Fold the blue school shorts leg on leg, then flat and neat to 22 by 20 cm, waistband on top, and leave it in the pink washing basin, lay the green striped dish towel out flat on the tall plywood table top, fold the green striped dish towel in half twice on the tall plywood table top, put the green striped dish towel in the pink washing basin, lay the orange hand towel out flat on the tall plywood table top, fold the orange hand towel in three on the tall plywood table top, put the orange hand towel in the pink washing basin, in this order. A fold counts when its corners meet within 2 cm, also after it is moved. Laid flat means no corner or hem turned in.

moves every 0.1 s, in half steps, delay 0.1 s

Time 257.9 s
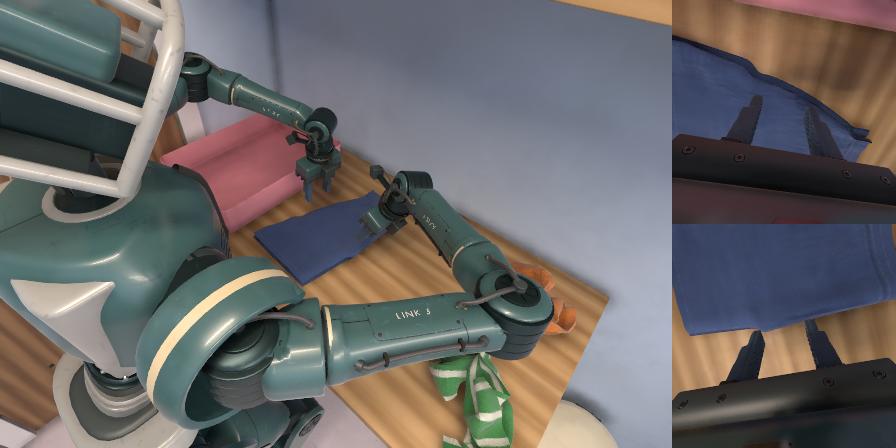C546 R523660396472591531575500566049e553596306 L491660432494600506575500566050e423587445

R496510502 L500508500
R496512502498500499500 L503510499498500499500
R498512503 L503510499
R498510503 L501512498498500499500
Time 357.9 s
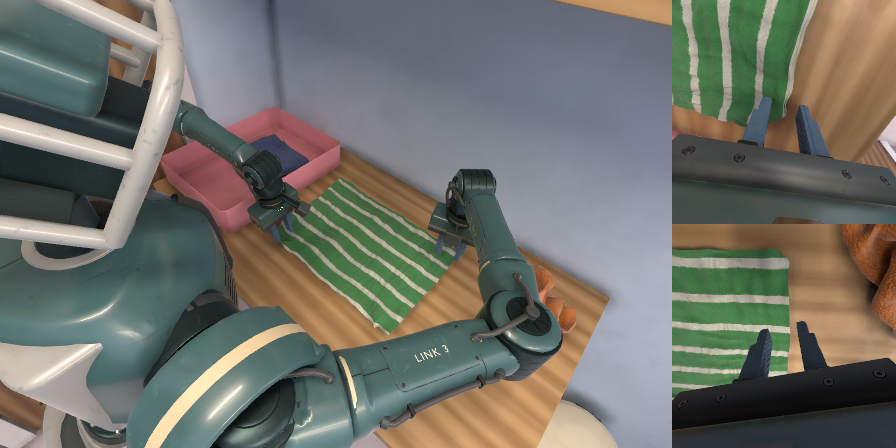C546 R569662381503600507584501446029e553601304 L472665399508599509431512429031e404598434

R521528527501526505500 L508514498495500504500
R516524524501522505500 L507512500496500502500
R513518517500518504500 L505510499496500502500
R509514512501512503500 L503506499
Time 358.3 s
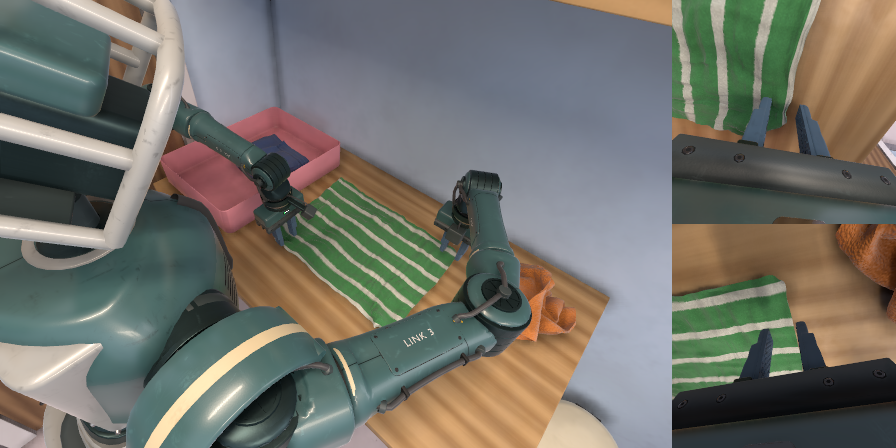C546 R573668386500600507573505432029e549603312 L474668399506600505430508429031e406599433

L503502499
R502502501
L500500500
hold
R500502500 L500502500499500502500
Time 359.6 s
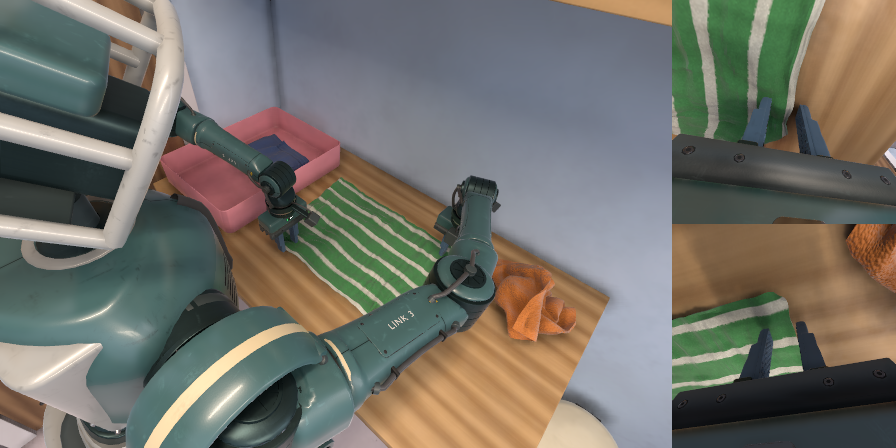C546 R574676389498600502571503430029e543607321 L474675400502600502430503429031e408603433

R502510501 L499510502
hold
R500500500
hold
hold
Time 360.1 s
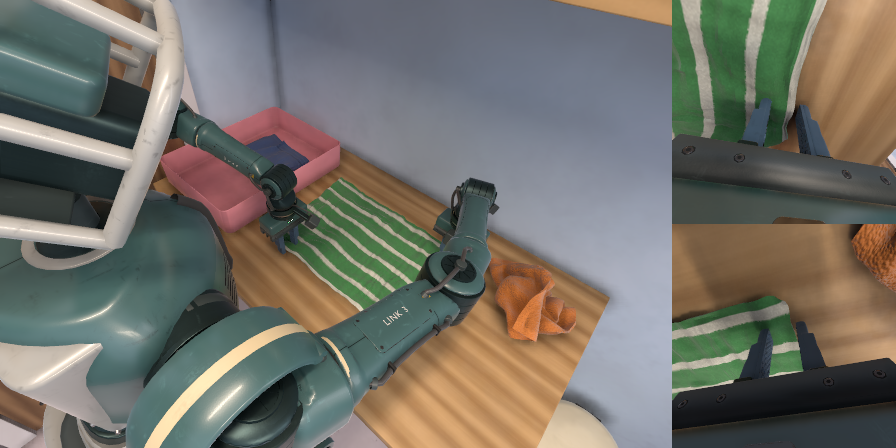C546 R574678389498600501571502430029e541607323 L474677400502600502430502429031e408604433

R500502500 L500502500
R500504500 L500504500
R500506500 L500506500
R500506500
R500506500 L500504500
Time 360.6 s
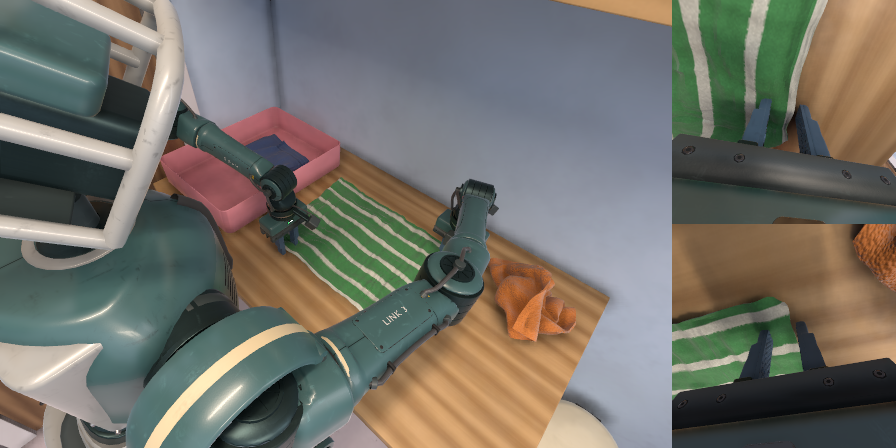C546 R574679389498600501571502430029e541608323 L474677400502600502430502429031e408604433

R500506500 L500506500
R500506500
R500506500
R500508500 L500504500
hold
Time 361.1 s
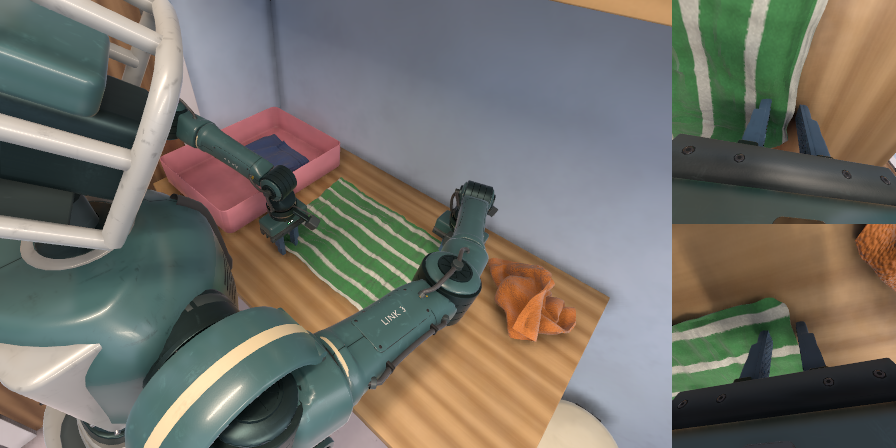C546 R574680389498600502571503430029e540608324 L474678400502600502430503429031e408604433

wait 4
L500506500
R500508500500500500496 L500506500499500502494
R499506502 L502504501
R498506503500500500491 L503504502499500502493
R498506503 L503506502
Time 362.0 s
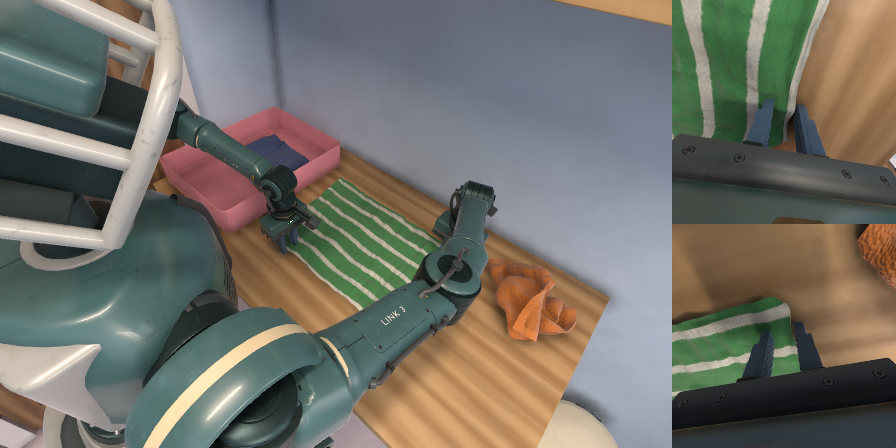C546 R574680389498600502571503430022e540608324 L474677400502600502430503429021e408604432

R499508502498500499492 L502506504500500500493
R496508502 L504504505
R497506501498500499497 L502506504499500502496
R496506502 L504506505
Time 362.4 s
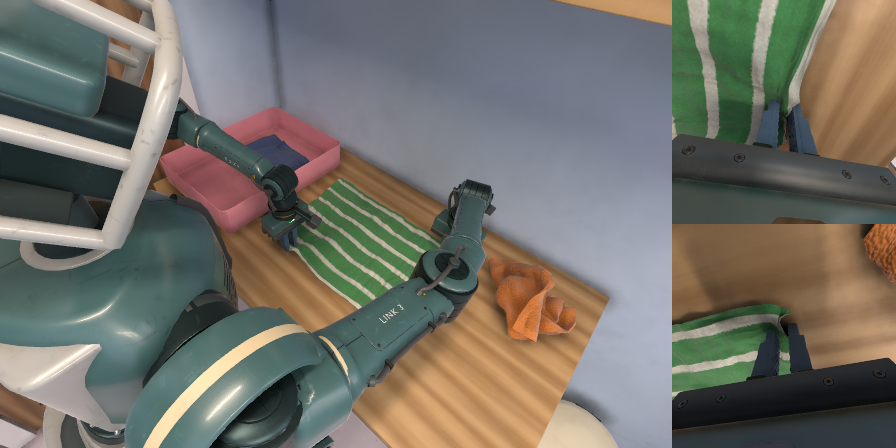C546 R573680390498600502571503430010e540608324 L475677401502600502430503429010e408604432

R496508502500500500497 L502506504499500502497
R495508504 L504504505
R498506503500500500495 L502504504
R495506504 L504506505500500500495
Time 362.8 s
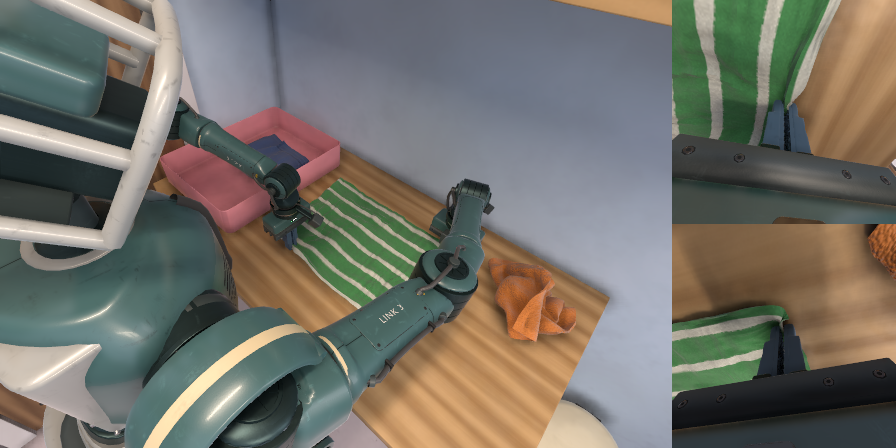C546 R573679391498600502571503430003e539608325 L475677401501600502430502429003e409604432

L503506507
R496508502
L501504503
hold
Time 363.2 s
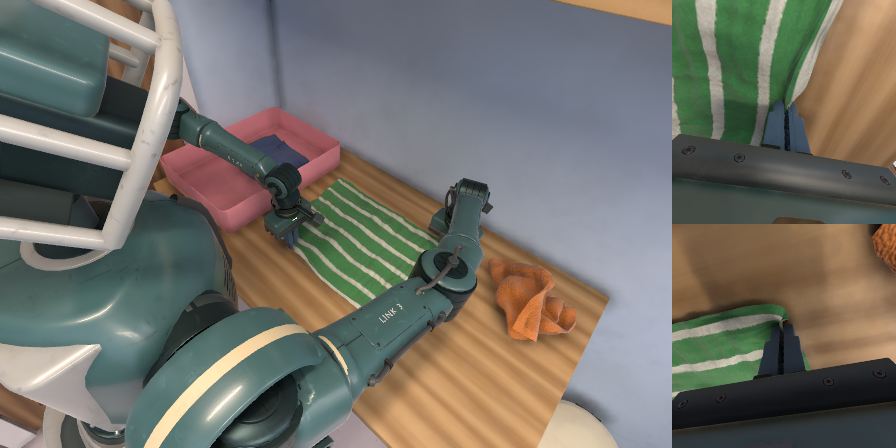C546 R572679391499600502572502430003e539608325 L476677402502600502430502429003e409604432

hold
R500506500 L501496503503500499500
L502486504507500500500
R498504499 L504474505511498502500
R498502499 L507464504513498501500
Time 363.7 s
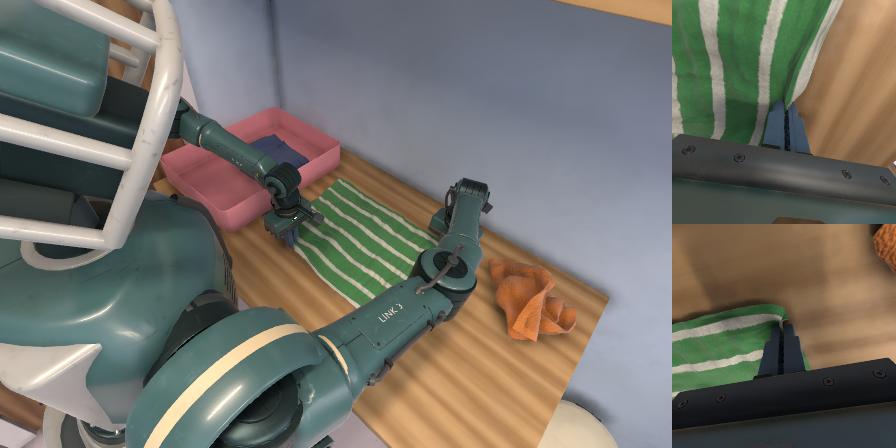C546 R572679391498600502572502430003e539608325 L476675402502600505430505429003e410603433

R500500500 L509460505516498500500
L510460506516498500500
L512462507517498499500
R500498500 L515462509520498498500
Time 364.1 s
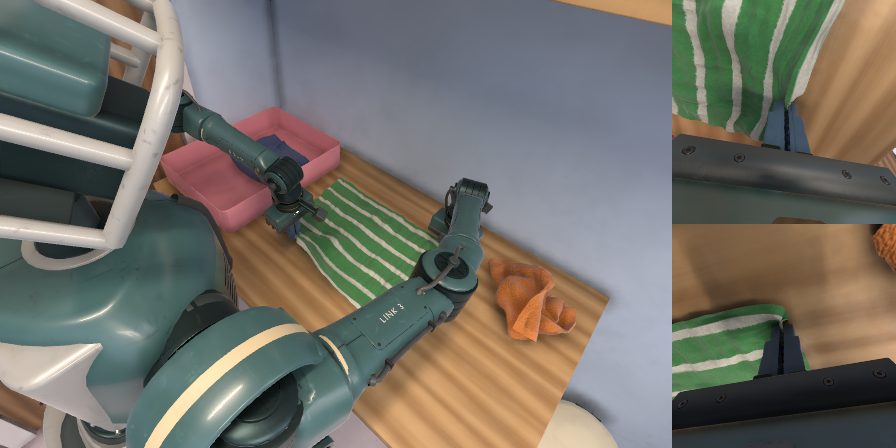C546 R572679391498600502572503430003e540608325 L478667403501599516431512429003e414598432

L518462509520498498500
L518464509517498499500
L515472509514500499500
L512480507512500500500
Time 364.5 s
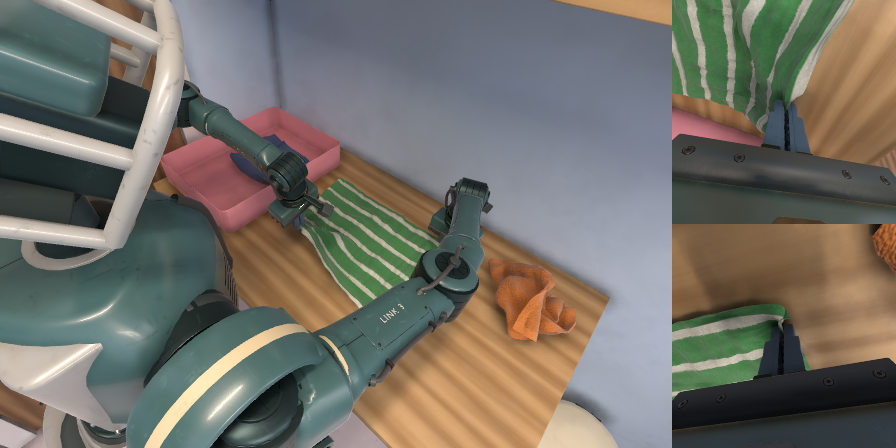C546 R572679391498600502572503430003e540608325 L481659405502596529432523430003e419594432

hold
L502496501
L500500500501500498500
hold
